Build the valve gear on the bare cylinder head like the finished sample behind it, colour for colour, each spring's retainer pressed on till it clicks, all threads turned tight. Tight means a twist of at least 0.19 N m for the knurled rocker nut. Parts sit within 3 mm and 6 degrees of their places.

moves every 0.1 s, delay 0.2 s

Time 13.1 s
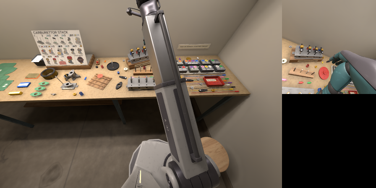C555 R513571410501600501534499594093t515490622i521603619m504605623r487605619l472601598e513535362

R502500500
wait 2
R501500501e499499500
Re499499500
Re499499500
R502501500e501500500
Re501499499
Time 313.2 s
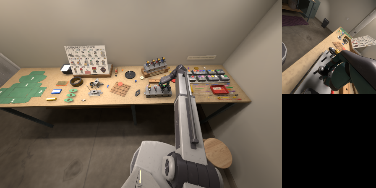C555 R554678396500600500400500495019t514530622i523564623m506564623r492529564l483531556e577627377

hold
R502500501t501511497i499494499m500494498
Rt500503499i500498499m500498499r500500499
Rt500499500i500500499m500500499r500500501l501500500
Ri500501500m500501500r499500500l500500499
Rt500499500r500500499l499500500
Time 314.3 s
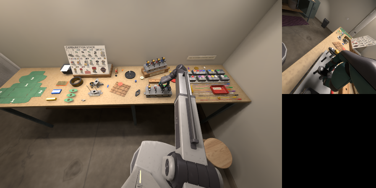C555 R554677396500600500400500495025t514527622i524566623m507567623r492529564l482531556e577626378

R501490500i500501499r500502509l500500510
Rl500501509
Rr499501506
hold
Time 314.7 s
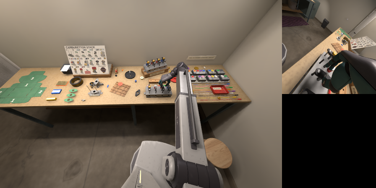C555 R554672396500600500400500495032t515524622i524571623m507571623r492530572l482531564e577622378

Rl500501502
hold
hold
R502493500500501500500t500496500i500504500m500504500
R506488500500502500500t500495500i500506500m500505500
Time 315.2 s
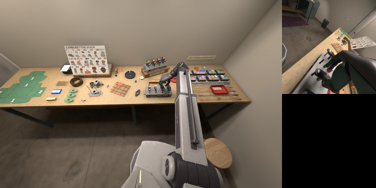C555 R554672396500600500400500495032t515524622i524571623m507571623r491531578l482532570e577622378

R517489498500507500500
R529493497500514500500i500502500
R541496496500520500500
R550499494500523500500
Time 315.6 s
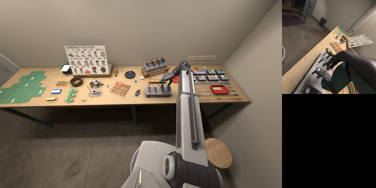C555 R558669396500600500400500500041t515520622i524576623m507576623r491531578l482532570e580619376

R553500494500524500500
R554500494500525500500
R553500494500525499500
R553500494500525499500
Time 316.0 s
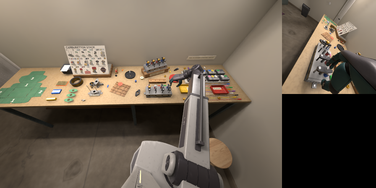C555 R578668394499600500406499533042t515519622i524576623m507576623r491531578l482532570e597618365

R553500494500525499500
R553500494500525499500
R554500494500526499500
R554500495500526500500
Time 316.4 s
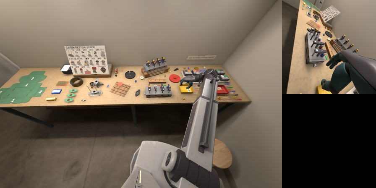C555 R604667390499600500429499570042t515519622i524576623m507576623r491531578l482532570e612618354

R553501495500525500500
R554501494500525499500
R554500494499525499500
R553500495499525499500
